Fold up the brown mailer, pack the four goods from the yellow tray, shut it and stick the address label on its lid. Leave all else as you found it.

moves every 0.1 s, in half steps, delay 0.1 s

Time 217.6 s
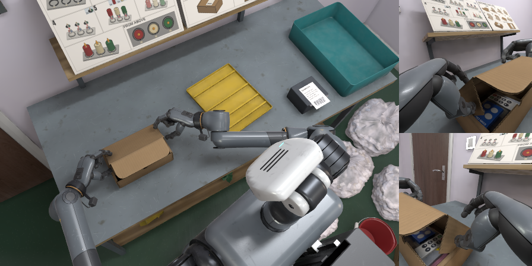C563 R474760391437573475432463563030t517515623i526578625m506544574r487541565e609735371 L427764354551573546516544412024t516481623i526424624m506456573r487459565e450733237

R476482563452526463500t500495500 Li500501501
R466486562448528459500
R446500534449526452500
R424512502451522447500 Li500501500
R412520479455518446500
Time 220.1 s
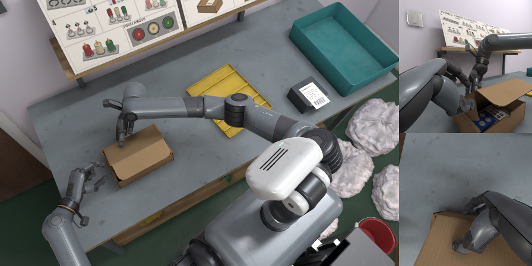C563 R434770383481564426477571567039t517508623i527583625m506544575r487540567e538711379 L426753342557559556527551418015t517476623i525432625m506456575r487460567e456732226

Rt498502500
hold
Rt499502500
R501504499 L508498491497500497500
R501506499 L523492470493498490500
R503508497501498499500 L538490451486496486500
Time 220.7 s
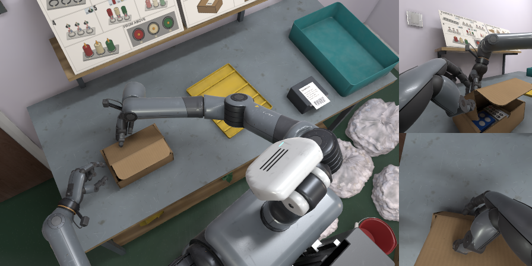C563 R434770383481564426477571567039t517508624i527583625m506544575r487540567e538711379 L427752340558559556528549418016t517476623i525431625m506456575r487460567e457731222

L558496439470496485500
R501504499503500500500 L572510445461496485500
Rt498504500 L577526466467498491500e500436445
L576542490480500495500e499462472
L577558510490500496500
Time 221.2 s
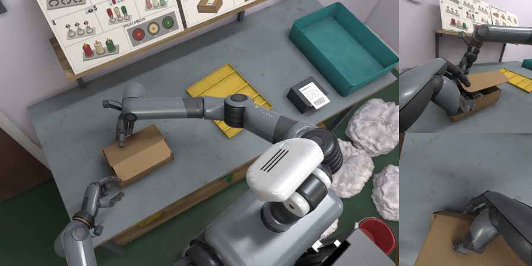C563 R434770382482565426477570567038t517509624i527583625m506544575r487540567e537711379 L444755327563565542535523409016t517476623i525431625m506456575r487460567e459717206

Rt498504500 L563556516
L534530511
Rt499505500
hold
Rt499506500
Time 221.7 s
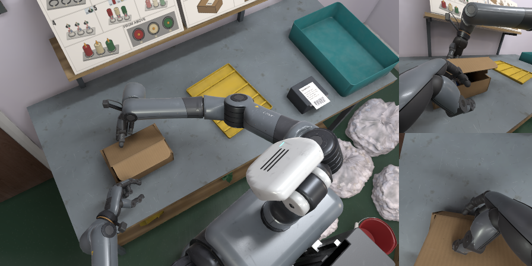C563 R434770382482565426478570567039t517508624i527583625m506544575r487540567e537711379 L455764329564566540536521409016t517476623i525431625m506456575r487460567e460719206

hold
L499502501
R501504493 L496508507
R504504487501498501500 L492516512501498501500
R503504489t499505500 L490522513502496504500
L490526513502494507500
Rt497502500 L489526514504492510500
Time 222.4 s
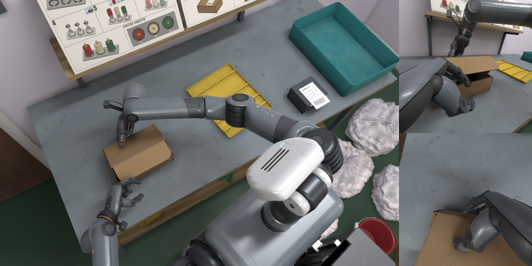C563 R435770382482565426477570567035t518512624i527583625m506544575r487540567e538711379 L454767331563566541537522410015t517476623i525431625m506457573r487460567e460721208

Rt497501500 L489526517506488514500m500498502
L488524522507484518500
Rt497500499 L486522526508482521500m500498503
L485514530508482521500m500498503
Rt496499500 L485502533508482521500
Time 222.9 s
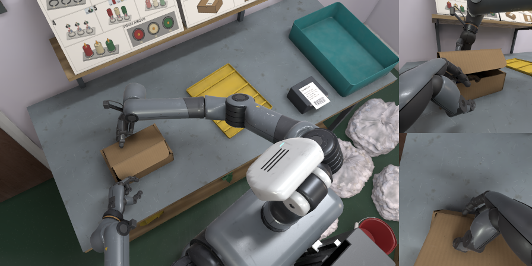C563 R435770381482565426477570567035t518512623i527583625m506544575r487540567e538711379 L451776337546572553545533417016t517477623i525431625m506457574r487460567e465727210

L485496533506484520500m500498502
L487494531505486515500i500499500
R504512487513500501500t496500500 L489496523503492511500i500498500
R502518483524500507500t495500500 Li500493501
R502524480530498509500t494499500 L493498507i501490502m500497502
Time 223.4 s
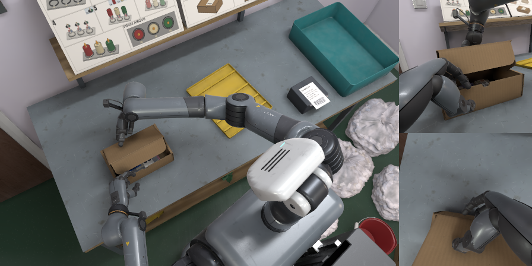C563 R435769382480568429476567571037t520511623i527583625m506544575r487540567e540712381 L448776343530574560550542424012t517477623i525438623m506457574r487460567e476737214

R504528476530498509500t493500500 L494498506i501489503m500497503
R501518484531500511500 L500498497i500496501
R505516483530500509500t496501500 L505494491
R504518482530500509500 L507492487i500501500
R502520483530498509500 L504492487
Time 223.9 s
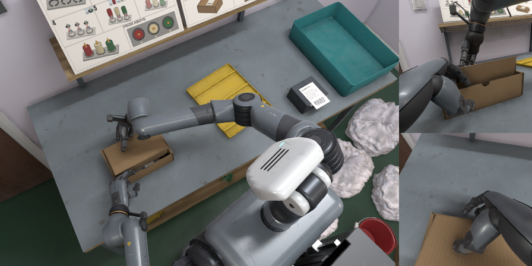C563 R435771380474582448471545585037t516510623i527583625m506544575r487540567e546716383 L449776341529574560549542424017t517477623i526430625m506456575r487460567e478736212

R501520487521500507500t497500500 L501494493
R500510494510500504500 Li500501500m500501499
Rt499500500
R501504499t501500500 Lm500502498
hold
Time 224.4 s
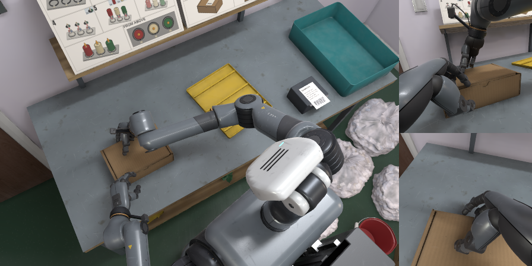C563 R435774379472586458469533589037t514510623i527583625m506544575r487540567e548718382 L450775340529574560549542424017t517477623i526431625m506455576r487460567e478736211

R499494501t502499500 L499490499
R496482504 L497476497497504500500
R499472510501500501500t502499500e502484513 L486468500484520502500
R506470511503498503500t502501500i500498500 L468464508470536505500
R517470517504494507500t501506500i499492500 L454468514462544508500e351418546
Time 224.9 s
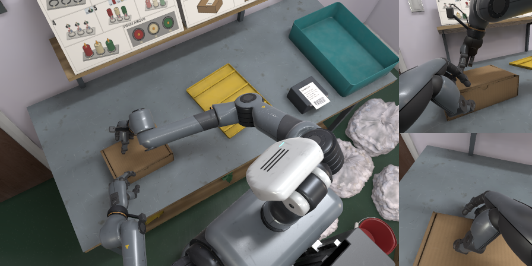C563 R435769380471586459469532589037t516510623i527583625m506544575r487540567e549715385 L448770340534579551540537416016t517477623i526431625m506456575r487460567e463727212

R532472525506488511500t501511500i499488500 L451476517462544508500e378432566
R552470533509482517500t500511500i499488500 L464488518470536505500
R566468535510478521500t500509500i500495500 L479504513483522503500
R576466539512476522500t500498500 L489518509492510503500
R577466541513476524500t500503499i499493499m500500499r500500499e612484527 L494526506
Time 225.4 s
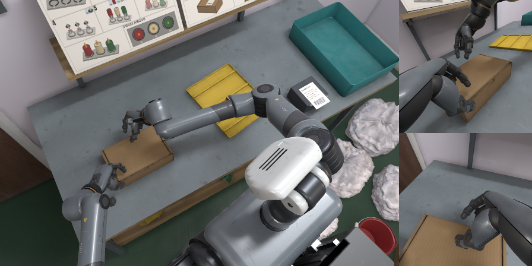C563 R448761388465585461452519586019t517521624i526571625m506544575r487540567e571715393 L439768343541590517510514402016t517477623i526431625m506456575r487460567e444719226

R577468541513474524500t500501500i500498500m500500499r500501500e614476520 L496528504
R575470541512474525500t500505499i500496499e608472512 L497526503
R550480526507484518500t500499501i500502501m500500501 L501524501
R520492511t500501500i500499500m500500501 L501526499
R501500501500498500500t500506499i499494499m500500498r500500498 L499518499i500499500
